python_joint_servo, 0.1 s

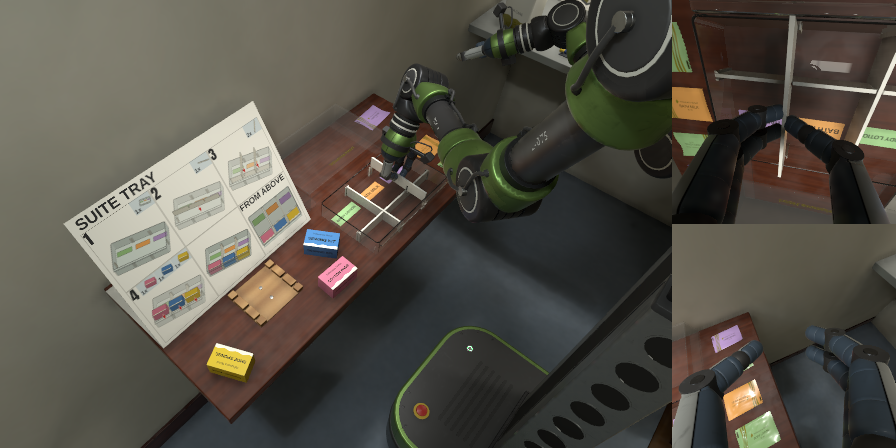R joints 30 -15 116 52 -69 55, 508 -354 221, 72 -26 -64, -34 -94 0, 44, tips 0 -31 145, 12 30 147, -12 30 147. L joints -37 17 68 -26 -102 -55, 476 -41 63, 3 -16 -99, 3 99 -16, 0, tips 0 8 144, 12 -7 145, -12 -6 146. Torso joints 817. Base. Camera 56 664 895, 40 -47 -79, -74 -67 2
right.servo_j([0.529, -0.270, 2.032, 0.915, -1.202, 0.961])
right.gripper.move(0.044)
right.move_thumb(0.000, -0.031, 0.145)
right.move_index(0.012, 0.030, 0.147)
right.move_middle(-0.012, 0.030, 0.147)
left.servo_j([-0.654, 0.300, 1.188, -0.457, -1.777, -0.955])
left.gripper.move(0.000)
left.move_thumb(0.000, 0.008, 0.144)
left.move_index(0.012, -0.007, 0.145)
left.move_middle(-0.012, -0.006, 0.146)
torso.move(0.817)
base.move(0.000, 0.000, 0.000)

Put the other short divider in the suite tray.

right.gripper.move(0.043)
right.move_middle(-0.012, 0.029, 0.147)
left.servo_j([-0.642, 0.326, 1.128, -0.441, -1.761, -0.962])
left.move_thumb(0.000, -0.015, 0.131)
left.move_index(0.012, 0.014, 0.134)
left.move_middle(-0.012, 0.016, 0.134)
